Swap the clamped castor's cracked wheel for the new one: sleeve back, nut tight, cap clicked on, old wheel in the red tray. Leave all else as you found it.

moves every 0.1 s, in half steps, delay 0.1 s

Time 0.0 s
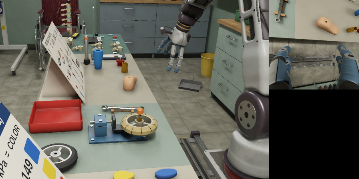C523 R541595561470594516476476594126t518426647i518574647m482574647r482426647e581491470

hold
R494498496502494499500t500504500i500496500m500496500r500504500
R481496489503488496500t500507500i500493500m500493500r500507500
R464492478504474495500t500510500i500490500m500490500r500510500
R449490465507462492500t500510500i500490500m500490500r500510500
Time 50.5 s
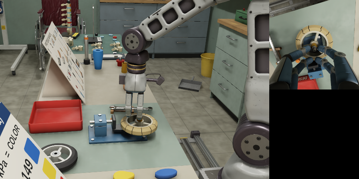C523 R505615471500600500485500401018t519483646i518517647m482510644r482489644e576501435

R512500514500622500500t500499501m500505502r500496502
R514500511500620500500
R516500510500620500500m500502501r500498501
R517500507500620500500
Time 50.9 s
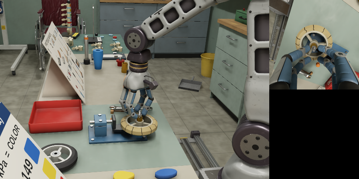C523 R507615474500600500416500446020t519482647i518518647m482517646r482483646e577501436

R517500503500620500500
R519500497500620500500
R519500493500622500500
R515500490500622500500
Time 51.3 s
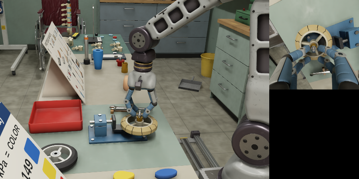C523 R511615475500600500403500526020t519482647i518518647m482518646r482482647e579501435

R512500489500620500500
R511500486500620500500
R509500482500622500500
R503500480498622501500
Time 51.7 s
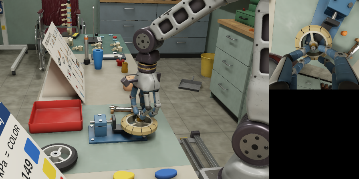C523 R514615473500600500456500590020t519482647i518518647m482518646r482482647e582500433

R499500480498620501500
R495500482499620498500
R492500484499620498500
R488500486500622500500
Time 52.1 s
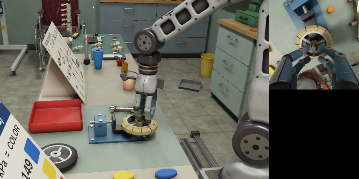C523 R514615469500600500538500593020t519482647i518518647m482518646r482482647e584500432

R487500488500608500500t500504500i500497500m500497500r500504500
R489500492500584500500t500505500i500495500m500495500r500505500
R492500497500554500500t500505500r500505500
R497500499500526500500t500503500i500495500m500495500r500504500
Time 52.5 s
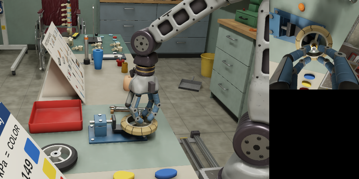C523 R512615466500600500590500543015t519485647i518516647m482516647r482484647e583500432

R498500501500508500500t500504498i500495498m500495498r500505498
Rt499509496i500489495m500489495r500512495
R500500500t499514493i500482491m500484491r500517491
Rm500486493r500515493
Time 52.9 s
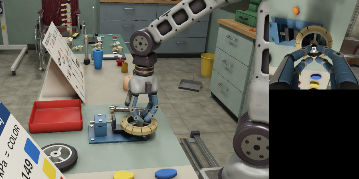C523 R511615466500600500595500532009t519488646i518513646m482509645r482491645e582500432

Rt500514494i500482492
R502498499500492500500
R506498504500452500500
R513498507500408500500
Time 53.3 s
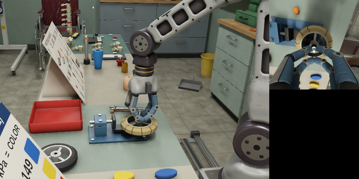C523 R511615466500600500594500534008t518489646i518512646m482506643r482495643e582500432

R515498512500382500500
R513498516500376500500
R509498518500374500500
R506500520501374502500
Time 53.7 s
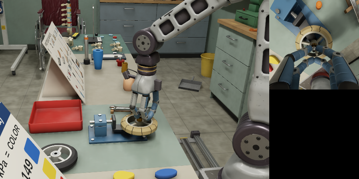C523 R514615468500600500548500588008t518488646i518512646m482506643r482495643e583500432

R501500520501374502500
R497498520500374500500
R492498520502374499500
R488500517500374500500
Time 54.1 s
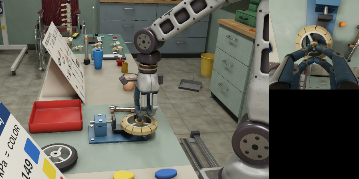C523 R514615472500600500462500593008t519488646i518512646m482506643r482495643e582500433

R485500514501376502500
R483498511501376502500
R481498507501374502500
R479500504500374500500
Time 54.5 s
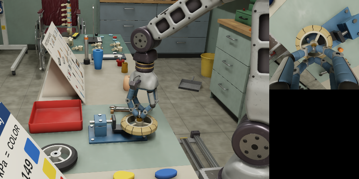C523 R511615475500600500405500531008t519488646i518512646m482506643r482495643e580501434

R479500497500374500500
R481498494500374500500
R484498490501374502500
R486498487501376502500
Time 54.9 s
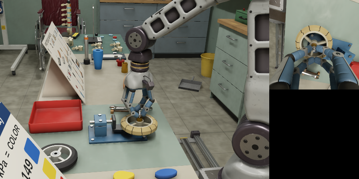C523 R508615474500600500410500456007t519488646i518512646m482506643r482495643e577501436

R489498483501376502500
R493500481500374500500
R497500481500374500500
R502498481500374500500
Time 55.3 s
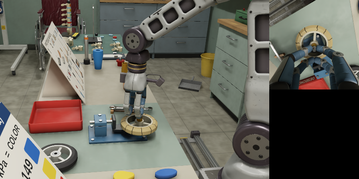C523 R506615471500600500487500401007t519489646i518512646m482506643r482495643e576501435

R506498481501374502500
R510500484501382502500
R506500490500422500500
R503500496500466500500t500510496i499486494m500491497r500509496
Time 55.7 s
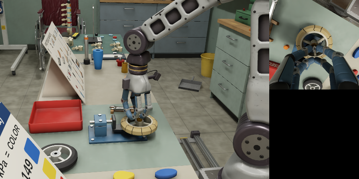C523 R507615468500600500567500425007t518489646i518512646m482506643r482495643e578501434

R500500500500492500500t500503499i500495498m500497499r500503499
R500498500500498500500t500499500i500500501m500501500r500499500
R500500500500498500500i500501500
R500500500500506500500t500499500
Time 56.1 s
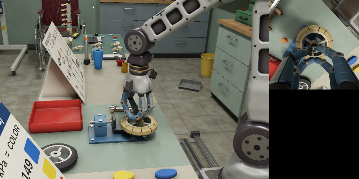C523 R507615467500600500577500437010t519488647i518514647m482507644r482494644e579501433

R496500505500546500500t500499500i500500499m500501500r500499500
R492500511500590500500t500497500i500502500m500503500r500497500
R490500516500614500500t500495500i500504500m500503500r500496500
R493500517499620498500t500497500
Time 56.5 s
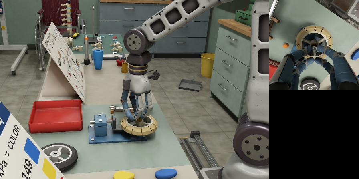C523 R506614468500600500555500417013t519486647i518515646m482509643r482492644e578501434

R497500517499620498500
R503500519500622500500t500499500m500504501r500496501
R507500519500622500500m500505502r500494502
R508500516500620500500m500506502r500494502
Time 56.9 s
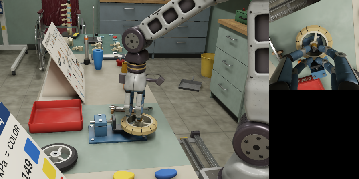C523 R506614472500600500475500403020t519483647i518518646m482511644r482489644e576501435

R511500512500620500500m500505502r500495502
R514500511500620500500
R518500509500622500500m500502501
R518500504500620500500
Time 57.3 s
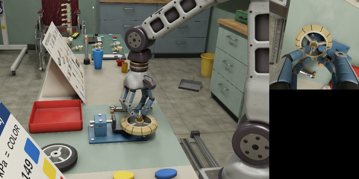C523 R507614474500600500416500445021t519482647i518518646m482517646r482483646e577501435

R518500500500620500500
R518500495500620500500
R519500493500622500500
R515500490500622500500
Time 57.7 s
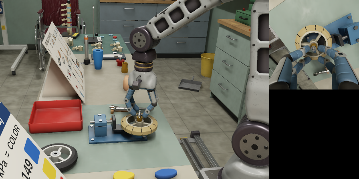C523 R511615475500600500407500536021t519482647i518518646m482518646r482482646e580501434

R512500487500620500500
R509500482497620499500
R506500481498620501500
R502500481500622500500
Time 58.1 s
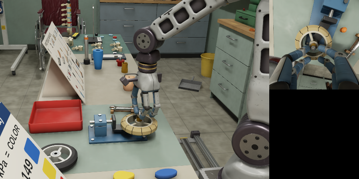C523 R514615472500600500465500594021t519482647i518518646m482518646r482482646e583500433

R497500481500622500500
R493500481499622498500
R490500485499620498500
R486500487500616500500t500502500i500499500m500499500r500501500
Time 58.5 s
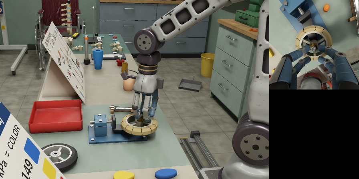C523 R514614468500600500548500588021t519482647i518518646m482518646r482482646e584500432

R489500492500596500500t500505500i500495500m500496500r500505500
R491500496500570500500t500505500
R495500498500540500500t500505500i500495500m500496500r500505500
Rt500501500i500499500m500499500r500501500
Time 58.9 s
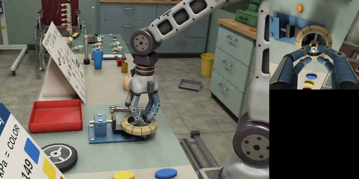C523 R512615467500600500592500539014t519486647i518515647m482515646r482485646e583500432

Rt500505498i500494498m500494498r500506498
R500500500500500500500t500510495i500487494m500487494r500512494
Rt500513493i500482491m500482491r500517491
Rm500487494r500513494
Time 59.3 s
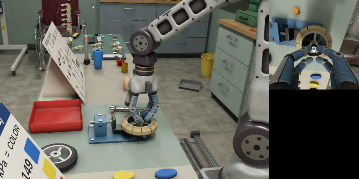C523 R511615466500600500595500532009t519488646i518513646m482509644r482492645e582500432

Rt500513494i500482492m500489495r500511495
R504498503500474500500t500513495
R510498506500428500500r500511495
R513498509500392500500
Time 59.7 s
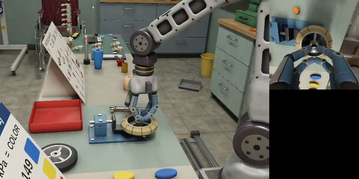C523 R512615466500600500593500538008t519488646i518512645m482506643r482495643e582500432

R514500513500380500500
R511500517500378500500
R507500519501376502500
R503500519501376502500
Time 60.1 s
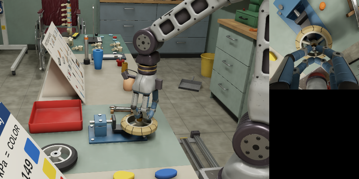C523 R514615469500600500539500592008t519488646i518511645m482506643r482495643e583500432

R499500521500376500500
R494500519500376500500
R491498518500376500500
R488498515503376501500
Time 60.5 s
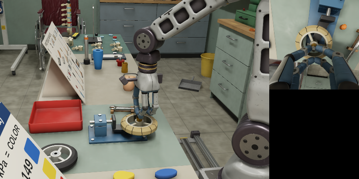C523 R514615472500600500455500589007t519488646i518511645m482506643r482495643e582501433

R484500513503376501500
R482500509500376500500
R480500506500376500500
R480500501500376500500
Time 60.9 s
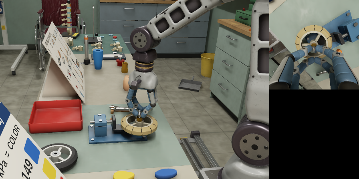C523 R511615475500600500403500523008t519488646i518511646m482506643r482495643e579501435

R480498497501376502500
R482500491500376500500
R485500488501376502500
R488500486500376500500
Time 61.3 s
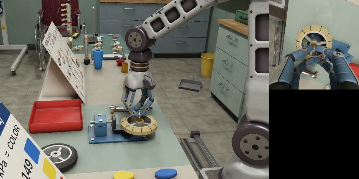C523 R507614474500600500419500441008t519488646i518512646m482506643r482495643e577501436

R492500484500376500500
R495500482500376500500
R499498480501376502500
R501500484501400502500
